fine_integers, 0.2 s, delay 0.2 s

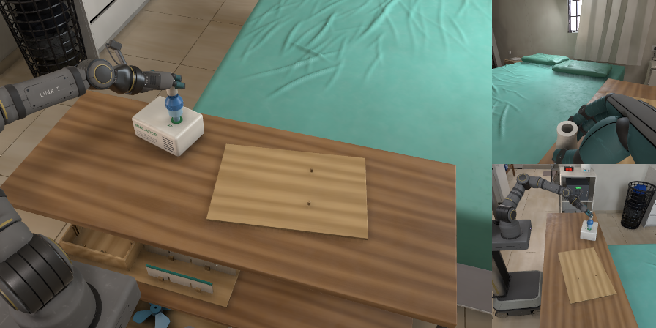R 621 -8 200, 71 7 -70, 14 -99 4, 17, tips 14 24 104, 20 52 105, 5 54 105. Base. Camera -204 -451 882, 65 20 -73, 28 -96 -1
62069,-769,20027,-28696,-2284,-12128,1695,1439,2359,10428,2040,5245,10501,507,5384,10500,0,0,0

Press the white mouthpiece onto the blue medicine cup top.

62088,-722,18759,-28710,-2276,-12082,125,1621,5380,9047,1811,3793,9915,406,3792,9800,4,15,-3
